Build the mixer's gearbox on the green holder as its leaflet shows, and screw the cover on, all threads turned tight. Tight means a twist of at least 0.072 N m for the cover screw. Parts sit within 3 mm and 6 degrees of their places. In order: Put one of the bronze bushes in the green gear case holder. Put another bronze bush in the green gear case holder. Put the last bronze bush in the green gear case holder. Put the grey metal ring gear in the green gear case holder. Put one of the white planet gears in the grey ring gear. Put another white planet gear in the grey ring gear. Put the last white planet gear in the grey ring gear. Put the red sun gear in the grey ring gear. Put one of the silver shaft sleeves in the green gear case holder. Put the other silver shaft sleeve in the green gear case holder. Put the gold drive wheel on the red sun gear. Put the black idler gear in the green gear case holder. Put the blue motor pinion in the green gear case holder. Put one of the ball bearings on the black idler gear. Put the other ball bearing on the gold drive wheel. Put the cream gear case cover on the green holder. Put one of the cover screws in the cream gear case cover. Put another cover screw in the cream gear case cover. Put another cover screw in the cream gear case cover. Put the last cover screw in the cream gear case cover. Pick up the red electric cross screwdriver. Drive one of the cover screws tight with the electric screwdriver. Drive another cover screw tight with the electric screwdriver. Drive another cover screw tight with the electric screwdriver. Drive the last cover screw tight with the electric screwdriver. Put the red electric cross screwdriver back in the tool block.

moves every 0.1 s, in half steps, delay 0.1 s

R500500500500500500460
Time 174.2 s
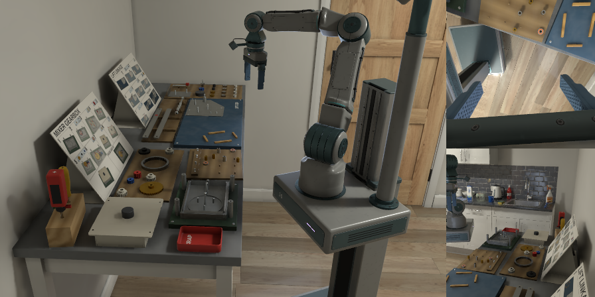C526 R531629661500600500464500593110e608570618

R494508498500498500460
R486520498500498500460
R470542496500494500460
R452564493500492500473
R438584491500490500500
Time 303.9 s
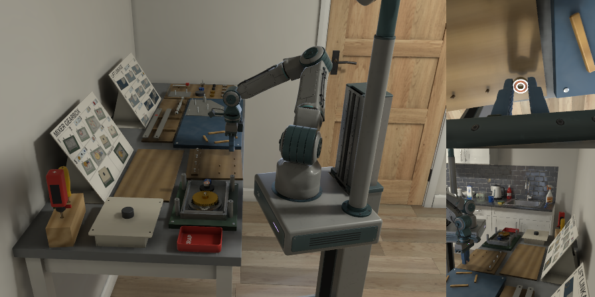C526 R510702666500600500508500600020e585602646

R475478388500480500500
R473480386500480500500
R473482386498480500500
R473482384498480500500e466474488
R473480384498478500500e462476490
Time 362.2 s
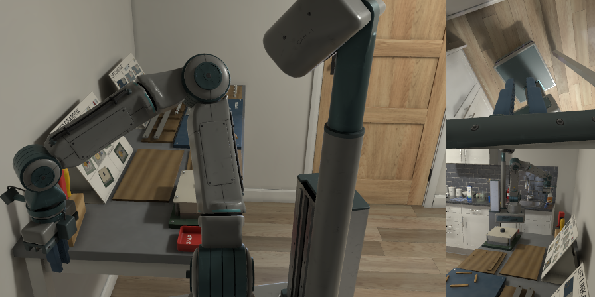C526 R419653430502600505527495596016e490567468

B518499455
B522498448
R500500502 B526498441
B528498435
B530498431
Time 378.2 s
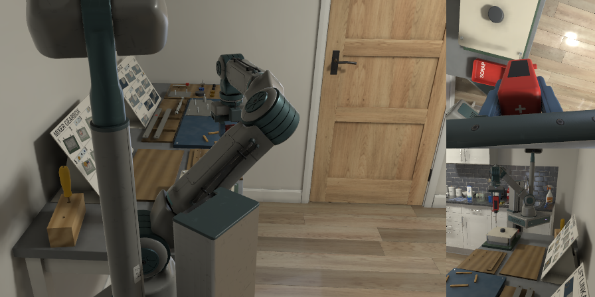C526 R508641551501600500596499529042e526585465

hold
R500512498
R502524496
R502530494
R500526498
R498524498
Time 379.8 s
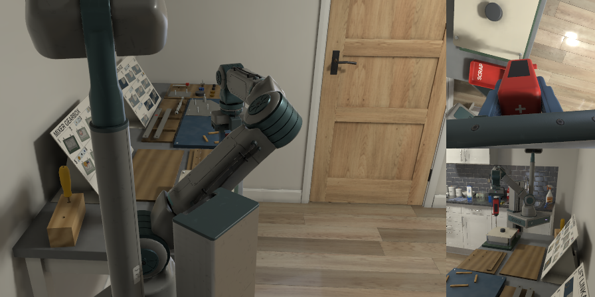C526 R508647550501600500596499529042e527586465

hold
hold
hold
hold
hold
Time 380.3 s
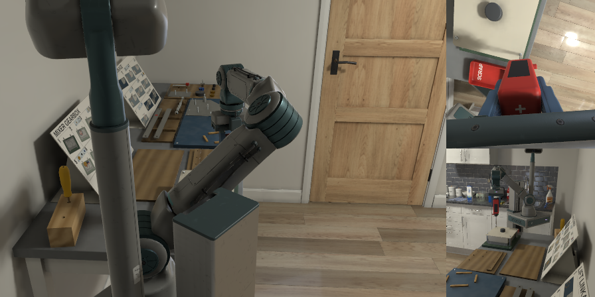C526 R508647550501600500596499529042e527586465

R500514500
hold
hold
hold
hold
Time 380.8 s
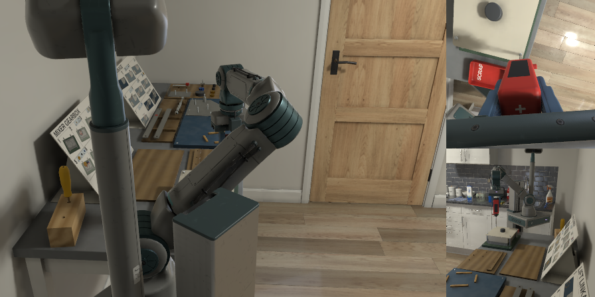C526 R508648550501600500596499529042e527586465

R502514500
hold
hold
hold
hold
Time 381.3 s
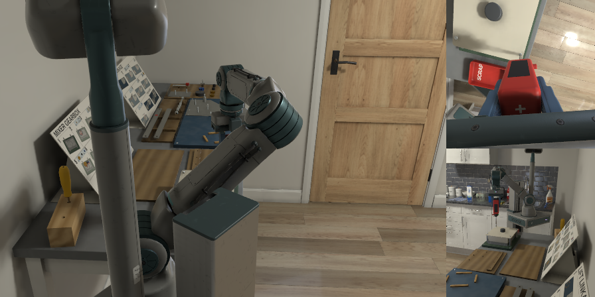C526 R508648550501600500596499529042e527586465

hold
hold
R500512500498500500500
hold
hold
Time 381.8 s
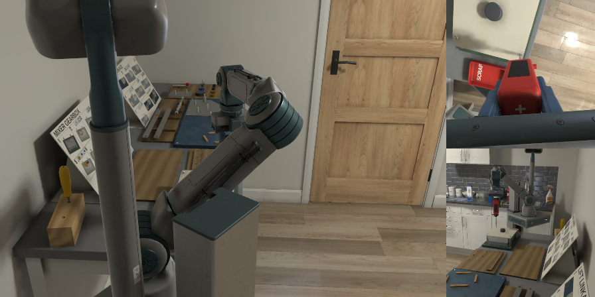C526 R508648550501600500595499530042e527587465

hold
R502514500
hold
hold
hold
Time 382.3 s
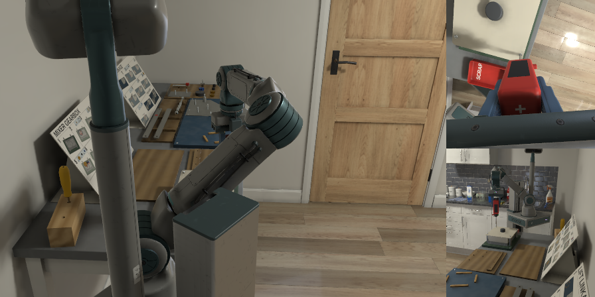C526 R508648550501600499595500532042e528587465

hold
hold
hold
R502500500500492500500
R502486502500482500500
R502476510500484500500
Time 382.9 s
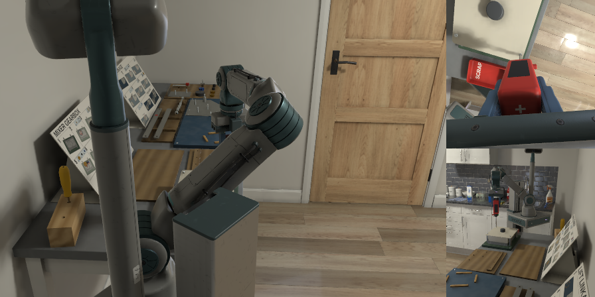C526 R508648550501600499594500535042e528587465

R500470524500494500500
R501476554500502500500
R503480586500506500500e483520582
R505482606500508500500e473530602
R505480612500510498500e461532608
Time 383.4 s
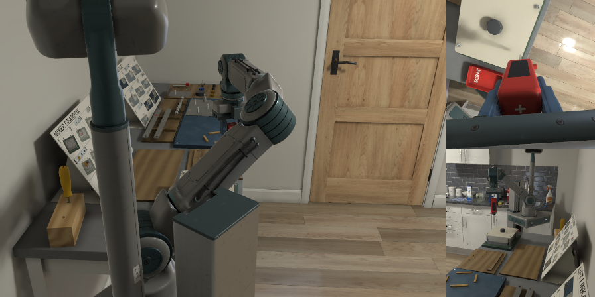C526 R509642563500600499593500537042e526589475

R505480608502510498500
R505482602502508498500
R505490586502506500500
R503496568502506498500
R502504540
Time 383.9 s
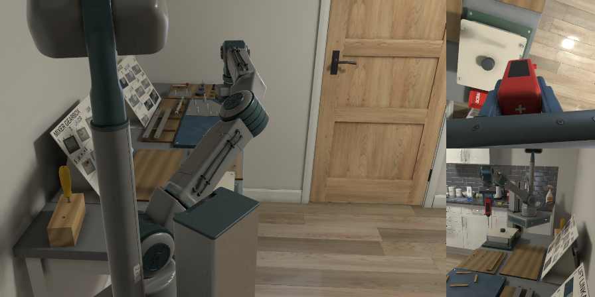C526 R510639588500600499595500530042e514598501

R502510518
R502508504500500500500
hold
hold
hold
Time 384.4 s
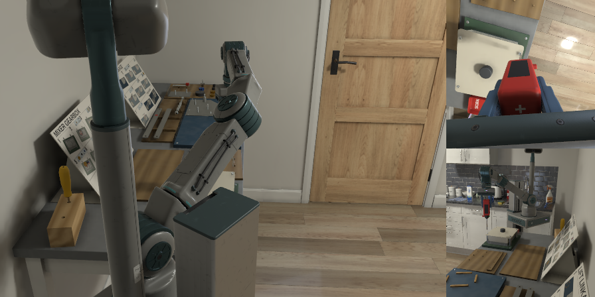C526 R511641592501600499596499529042e510601506

hold
R500512496
R500524494502500502500
R500530494
R500526496
R498524498
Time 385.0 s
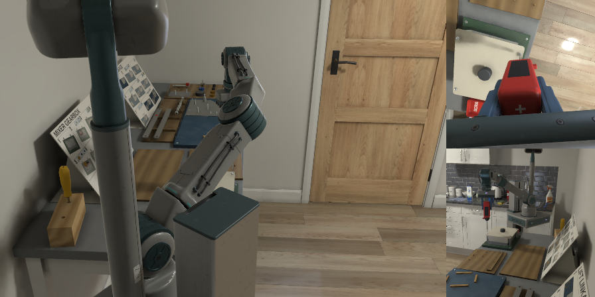C526 R511645591500600500596500529042e513602504

R500518498
R500514500
hold
hold
hold
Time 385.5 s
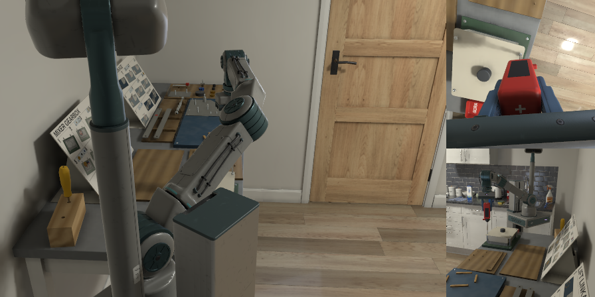C526 R511647591501600500596499529042e514602504

hold
hold
hold
hold
hold
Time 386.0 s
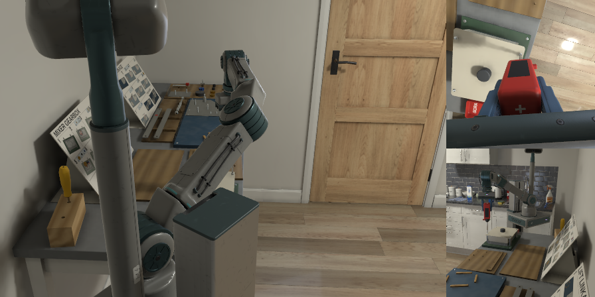C526 R510647591501600500596499529042e514602504

hold
R500514502
hold
hold
hold
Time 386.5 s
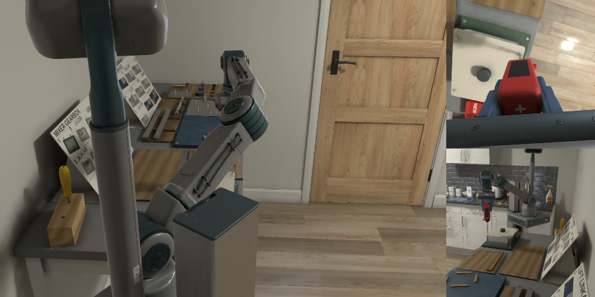C526 R510647591501600500596499529042e514602504

hold
hold
R500514502
hold
hold
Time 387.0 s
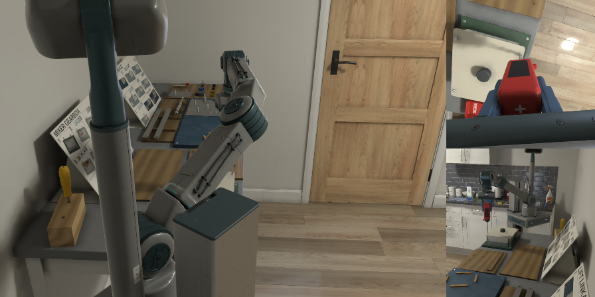C526 R510648591501600500596499529042e514602504

hold
hold
R500514502
hold
hold
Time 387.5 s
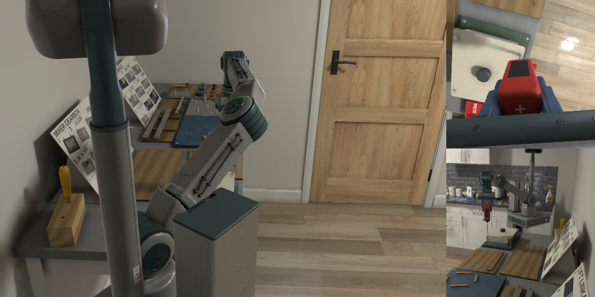C526 R510648591501600500596499529042e514603504

hold
R502514502
hold
hold
R500514502
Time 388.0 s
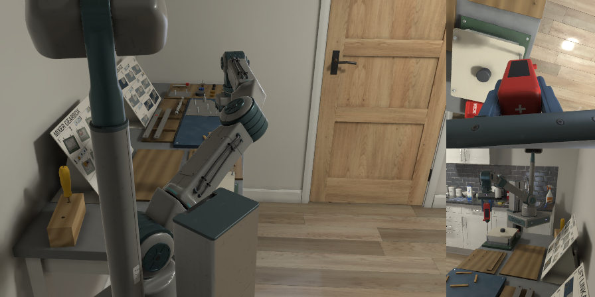C526 R511648591500600500596500529042e514603504

hold
hold
hold
hold
hold
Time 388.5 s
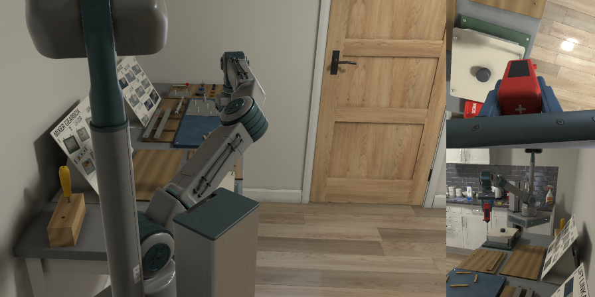C526 R510648591501600500595499530042e514603504

hold
R500512500
hold
hold
R500498500500492502500
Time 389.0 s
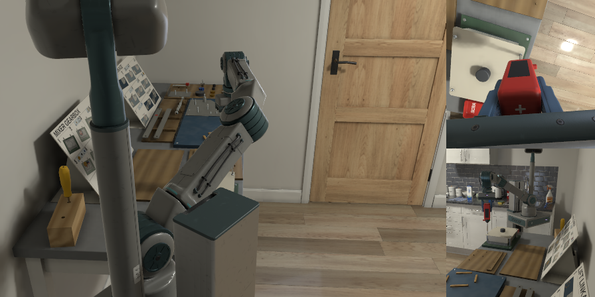C526 R510648591501600500595499531042e514603504

R500484502498482502500
R490474502500484500500
R472470502500494500500
R442474501500502500500
R412478507500506500500
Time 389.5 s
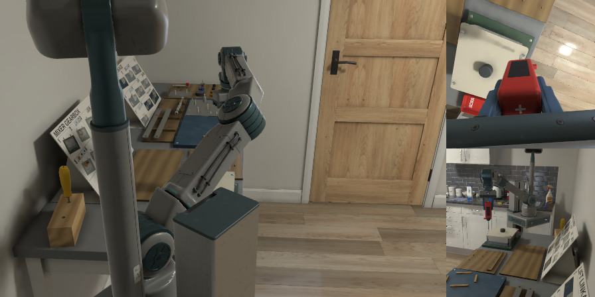C526 R507644591500600500592500539042e513602505

R392480509500508498500
R384478507500508498500
R388480507500508500500
R396482507500508500500
R412488505500508500500
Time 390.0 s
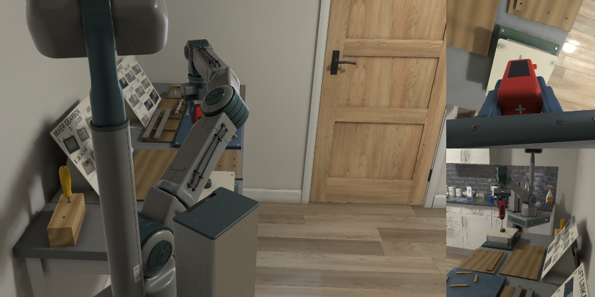C526 R480640593501600500595499533042e502597509

R430496503
R458506502
R480510502500502500500
R494508500
hold
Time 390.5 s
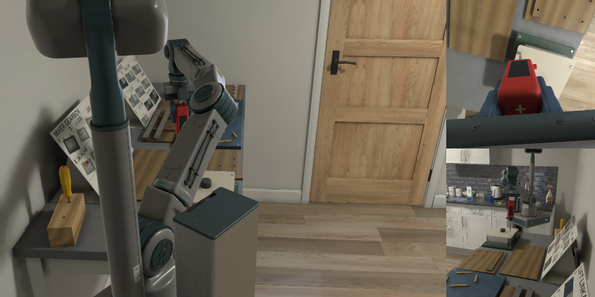C526 R467640594501600499596499529042e495597513

hold
hold
R502512496502500502500
R502524494
R502530494
R500526496500500502500
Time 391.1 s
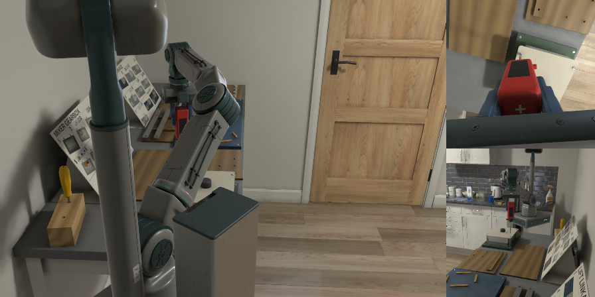C526 R468643594500600500596499529042e498597512

R498524498
R500518498
R500512500
hold
hold
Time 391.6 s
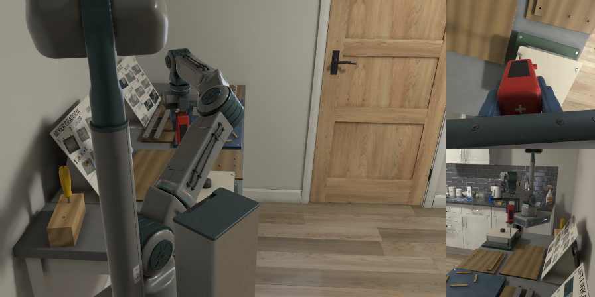C526 R468647593500600501596500529042e500598511

hold
hold
hold
hold
R500512502
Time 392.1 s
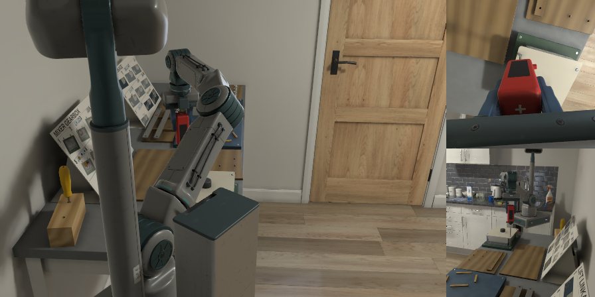C526 R468647593500600501596500529042e500598511

R500514502
hold
hold
hold
hold
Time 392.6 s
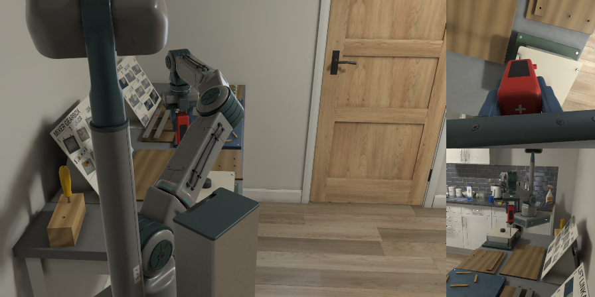C526 R468647593500600501596500529042e500598512

R500514500
hold
hold
R500514502
hold
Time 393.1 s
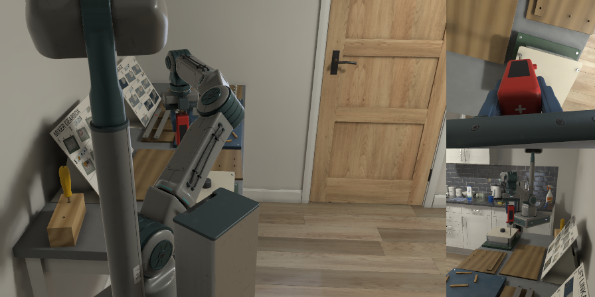C526 R468648593500600501596500529042e500598511

hold
hold
R500514502
hold
hold
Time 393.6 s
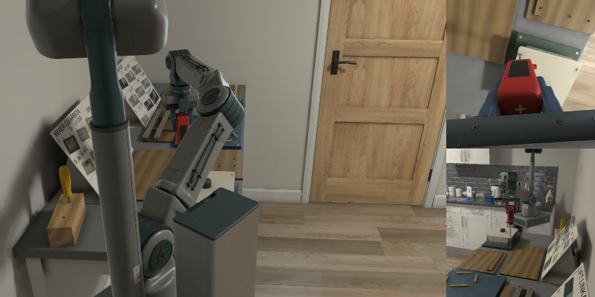C526 R468648593500600501596500529042e500598512

hold
R500514500
hold
R500514502
R500514502
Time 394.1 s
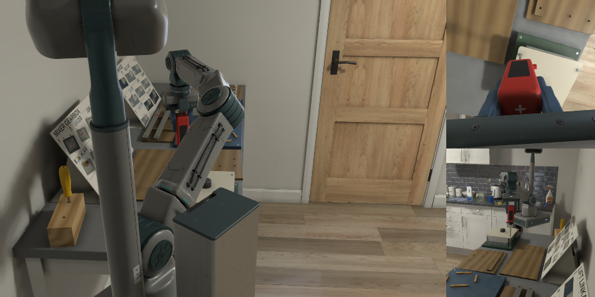C526 R468648593500600501596500529042e500598511

hold
hold
hold
hold
hold
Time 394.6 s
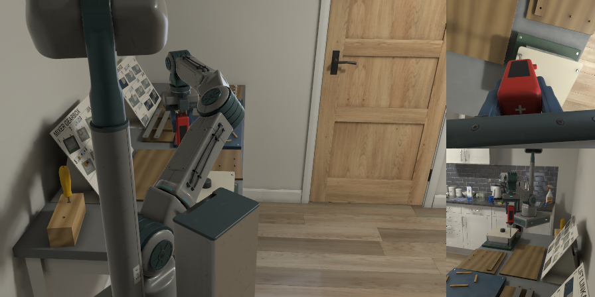C526 R468648593500600501596500530042e500599512

hold
hold
hold
hold
hold
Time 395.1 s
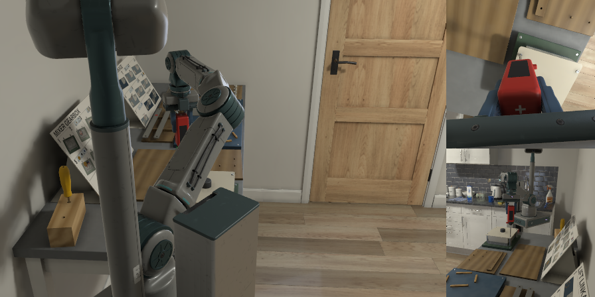C526 R468648593500600501595500531042e500599512

R500498500500492500500
R500484500498482500500
R492476496498484500500
R480474486500494502500
R456482467502502500500
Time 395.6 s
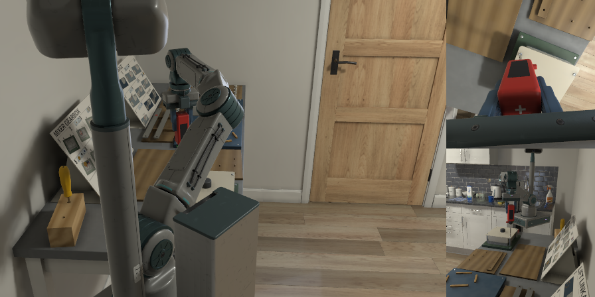C526 R467646593500600500592500539042e499598511

R435490451500506500500
R419494437500508500500
R411494435500510500500
R411494433500510500500
R409496433498508500500
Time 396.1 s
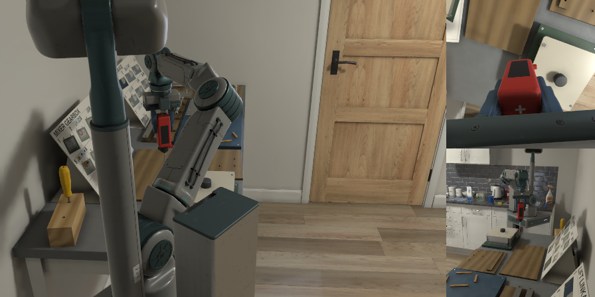C526 R449644579500600500594500533042e497589506

R409496433500508500500
R409496433500510500500e472476492
R411496433500510500500
R411496435498508500500
R411496435500508500500
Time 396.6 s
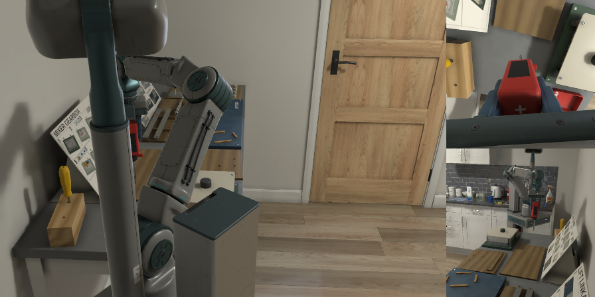C526 R428644564501600500597499526042e491584503

R409494433500510500500
R411496433500510502500
R411496435500508502500
R411496435500508500500
R411494435500510500500
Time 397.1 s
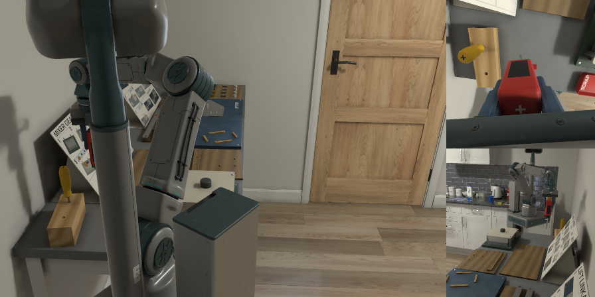C526 R405643548500600500598500518042e480577502

R415496437500510500500e446490503
R423498443500508500500e450496505
R437502453498506500500e456498503
R452506463
R472510478500502502500
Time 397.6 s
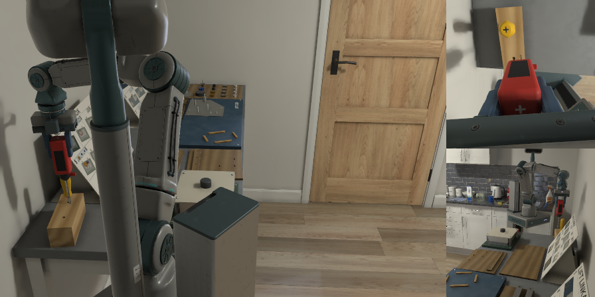C526 R385643533501600500599499511042e466575502

R488512492
R496508498
hold
hold
R502496500
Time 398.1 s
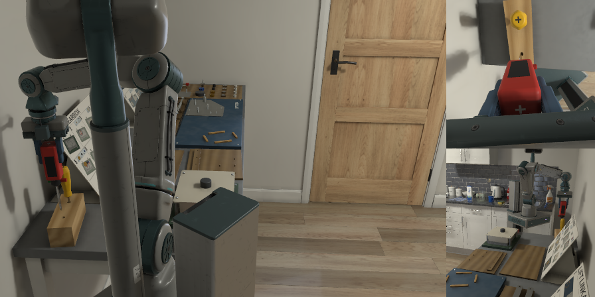C526 R381646530500600500599500510042e463575502

hold
hold
R502508496
R506520494
R506526496
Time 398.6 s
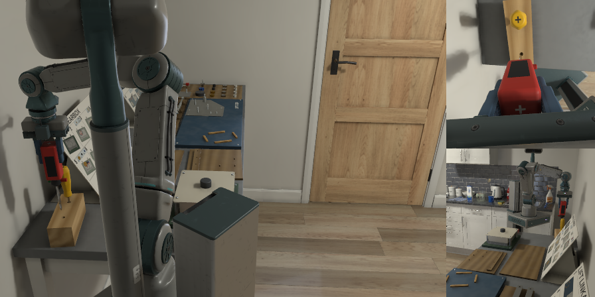C526 R381647529500600500599500510042e464575502

R502524498
R500524500
R500522500
R500512500
hold
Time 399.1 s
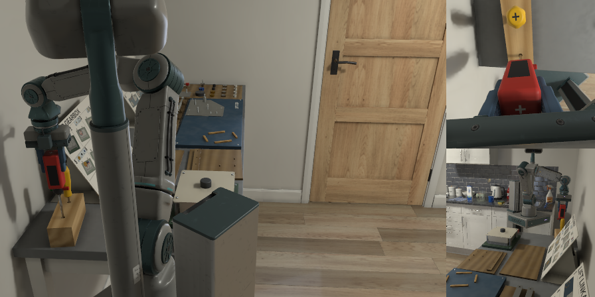C526 R381653529500600500599500510042e463576504

hold
hold
hold
R500514500
R500530498
R500544498
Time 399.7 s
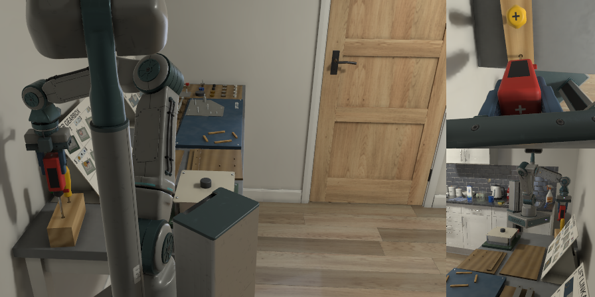C526 R381656529500600500599500510042e463577505

R500546500
R500542500
R502536500
R500524500
R500514498
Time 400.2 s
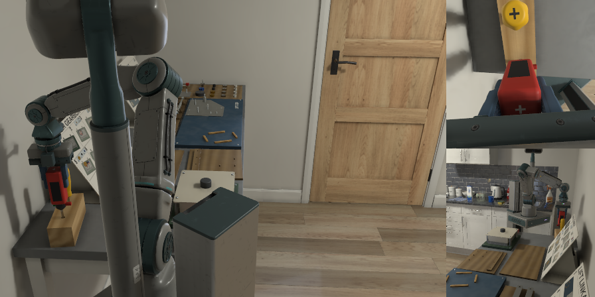C526 R381666529500600500599500510042e462580508

hold
hold
hold
R500500500500500500520
hold
hold
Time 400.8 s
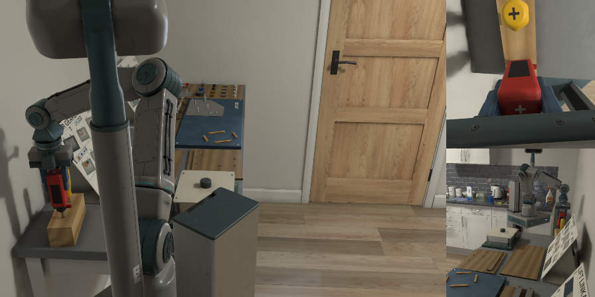C526 R381667529500600500599500510062e462580508

hold
R502492500
R502478500
R500454500
R500428500
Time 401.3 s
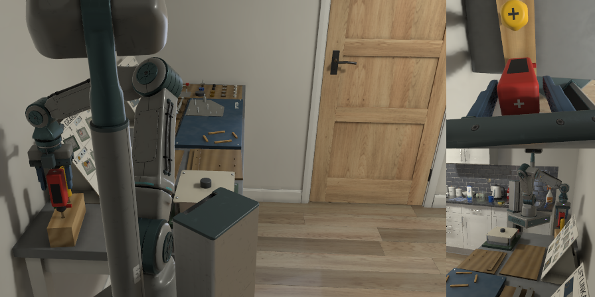C526 R381665529500600500599500510062e462579507

R502418498
R504426496
R514448482e518480476
R532472462e534476466
R547488449e543472456
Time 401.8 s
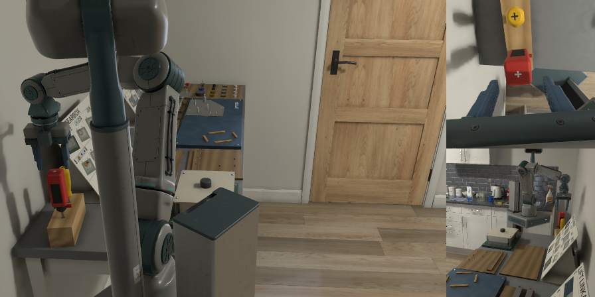C526 R383648527500600500599500510062e467573499

R549496447e541474454
R537498456e532480464
R524500472e522488476
R514500484e512496488
hold
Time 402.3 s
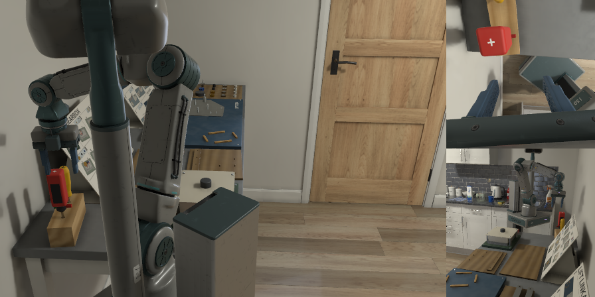C526 R392647517500600500599500510062e474568492

hold
hold
hold
hold
hold
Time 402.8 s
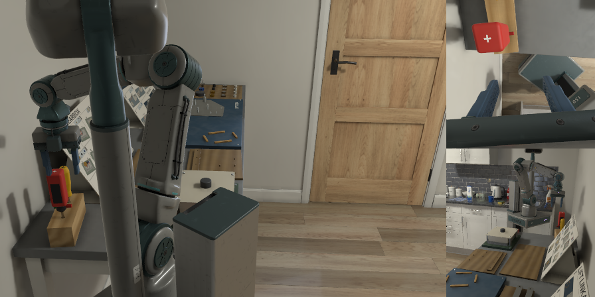C526 R393647516500600500599500510062e475568491

hold
hold
hold
hold
hold
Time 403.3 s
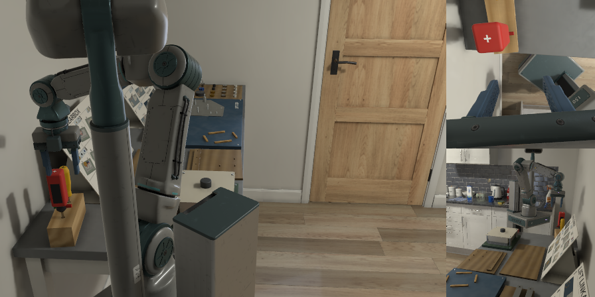C526 R393647516500600500599500510062e475568491

done
